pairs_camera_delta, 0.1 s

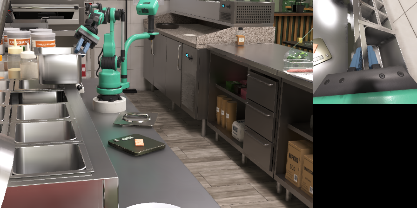R -252 -175 1618, -18 72 -67, -77 -53 -35, 13. Camera 543, 2 -97 -24

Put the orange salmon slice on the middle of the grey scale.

position x=-1 y=+0 z=-2 rotation rx=-0.2 ry=-0.1 rz=+0.3 grip=-13
